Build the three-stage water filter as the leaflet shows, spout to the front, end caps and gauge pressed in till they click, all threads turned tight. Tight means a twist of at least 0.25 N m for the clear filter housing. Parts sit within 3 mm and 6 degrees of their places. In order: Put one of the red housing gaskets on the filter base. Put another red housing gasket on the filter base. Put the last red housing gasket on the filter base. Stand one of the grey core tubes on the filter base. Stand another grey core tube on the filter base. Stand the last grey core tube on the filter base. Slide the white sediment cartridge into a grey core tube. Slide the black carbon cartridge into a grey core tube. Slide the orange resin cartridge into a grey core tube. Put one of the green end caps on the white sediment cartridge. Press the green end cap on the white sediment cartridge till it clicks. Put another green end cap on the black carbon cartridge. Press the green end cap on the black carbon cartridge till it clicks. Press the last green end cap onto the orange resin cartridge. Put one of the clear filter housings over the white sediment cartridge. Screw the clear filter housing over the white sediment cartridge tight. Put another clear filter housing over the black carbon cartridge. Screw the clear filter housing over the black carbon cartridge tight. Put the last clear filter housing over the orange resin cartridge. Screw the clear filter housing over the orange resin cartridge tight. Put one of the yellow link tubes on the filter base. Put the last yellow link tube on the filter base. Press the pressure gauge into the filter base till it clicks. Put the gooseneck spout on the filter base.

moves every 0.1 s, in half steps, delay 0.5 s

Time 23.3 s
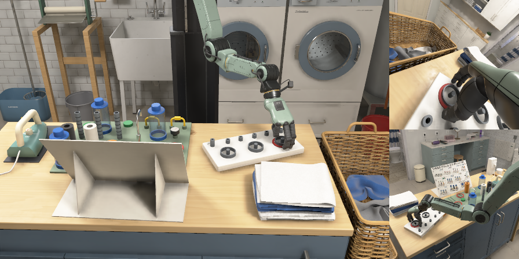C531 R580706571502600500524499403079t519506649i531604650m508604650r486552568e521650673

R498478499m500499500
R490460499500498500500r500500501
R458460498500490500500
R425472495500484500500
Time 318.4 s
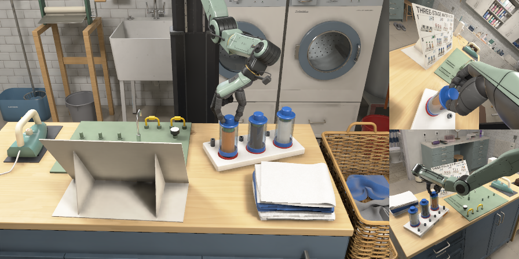C531 R525671554500600499400500508030t519530649i531578650m508579649r486552568e526617638

R503502499500496500500t501504499i500498499m500498499
R501500498t499500500i500500499m500501500
R501500498502496501500t500499500i500501500
R501500498502496501500m500501500
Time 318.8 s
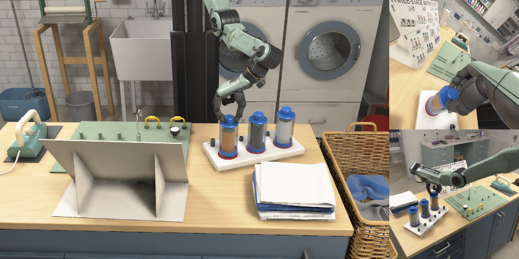C531 R525671554501600499403501526030t519530649i531578650m508579649r486552568e527608631

R501498498500492500500t500499500i500501500
R500500500500474500500t500497500i500502500m500503500
R500500500500454500500t500495500i500507500m500506500r500498503
R501500503500442500500t500497500i500506500r500497507
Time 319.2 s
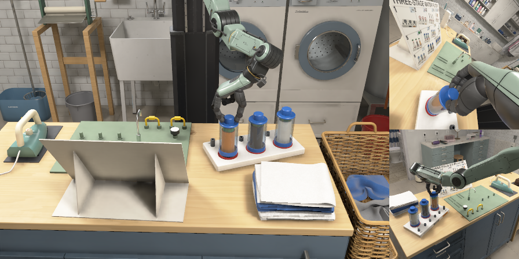C531 R525671554500600499403500524032t519529649i531580650m508581650r486552568e527609632

R499500502500434500500t500499500m500503500r500497508
R499500502500430500500t500501500r500499507
R499502502498426499500m500499500r500500505
R497502501498422499500i500499500r500500503
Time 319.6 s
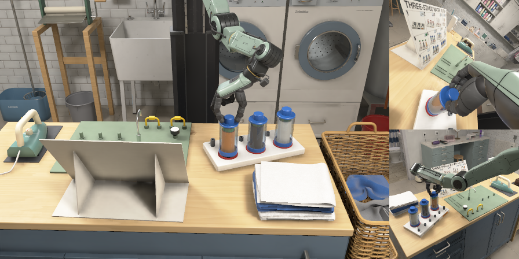C531 R525671553500600500400500510037t519527649i531582650m508583650r486552568e527612634

R497500501499422502500
R500500500498424499500
R500502500498426499500
R500502500498428499500
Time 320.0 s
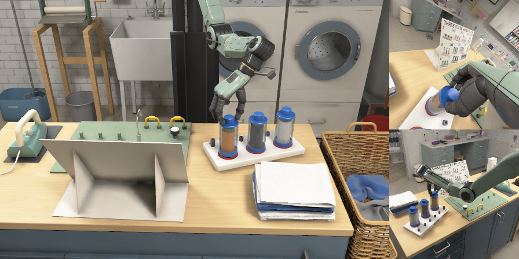C531 R526671554500600501408501460043t519525649i531587650m508587650r487549577e523627647

R500500500501430498500
R498500499501432498500
R498500499499434497500
R500502500501432498500
